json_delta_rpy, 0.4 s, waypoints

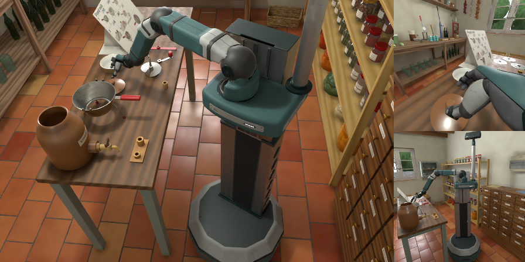R -5 -752 124, 41 -48 -78, -72 -69 4, 56, tips 15 12 124, 21 82 125, 4 83 125. Base. Camera 829 414 1186, -52 -41 -75, -57 82 -5

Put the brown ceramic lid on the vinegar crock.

{"arm": {"position": {"x": 1.3, "y": -21.6, "z": -53.9}, "rotation": {"roll": 1.4, "pitch": -2.1, "yaw": -1.6}, "grip": 0.59, "thumb": {"thumb_x": 0.1, "thumb_y": -0.1, "thumb_z": 0.0}, "index": {"index_x": 0.0, "index_y": 0.2, "index_z": 0.0}, "middle": {"middle_x": 0.0, "middle_y": 0.3, "middle_z": 0.0}}}
